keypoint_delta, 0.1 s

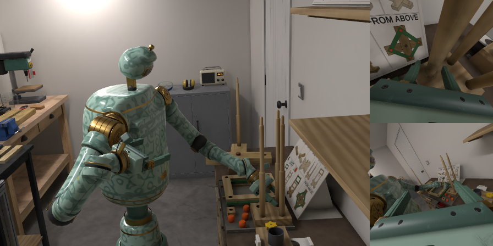R -129 424 1110, 65 7 76, 73 23 -65, 110. L 347 836 1476, 63 55 -54, -65 1 -76, 53. Base. Camera 911, -2 30 95, 100 7 0

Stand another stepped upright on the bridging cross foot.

R500500500 L499500500526499530474500470 B500500500
